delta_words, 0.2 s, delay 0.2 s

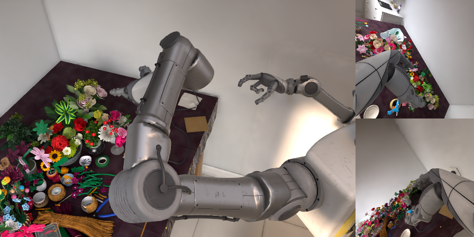R 288 824 969, -84 24 -49, -53 -16 83, 86, tips 11 1 134, 26 102 136, 6 105 136, -11 44 71. L -140 573 723, -47 40 79, 71 -36 61, 62, tips 10 2 134, 17 -105 136, 7 -47 80, -11 -43 71. Camera 1176, 0 71 71, 100 0 0

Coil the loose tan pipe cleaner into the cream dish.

R right 26 down 96 near 10 tipnear 11 ccw 3 tipright 4 close 29t503514500i500484500m500483500r500500500 L right 6 down 62 away 2 tipaway 7 ccw 9 tipright 26 close 7t501496500i500505500m500500500r500500500
